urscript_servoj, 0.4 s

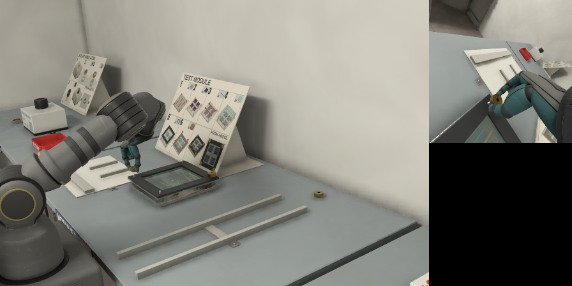R joints 11 61 68 81 -24 53 -61, 437 332 65, 0 0 -100, -26 97 0, 12, tips 13 21 104, 13 54 105, 6 37 53. Torso joints 525. Base. Camera -78 -994 565, 50 81 -30, 84 -54 -8
servoj([0.1987, 1.0600, 1.1788, 1.4108, -0.4113, 0.9198, -1.0607])
rq_move(217)
set_thumb([0.013, 0.021, 0.104])
set_index([0.013, 0.054, 0.105])
set_middle([0.006, 0.037, 0.053])
set_torso([0.525])
set_base([0.000, 0.000, 0.0000])

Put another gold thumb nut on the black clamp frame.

servoj([0.1953, 1.0708, 1.1690, 1.4189, -0.4167, 0.9020, -1.0639])
rq_move(255)
set_thumb([0.014, 0.030, 0.102])
set_index([0.014, 0.046, 0.103])
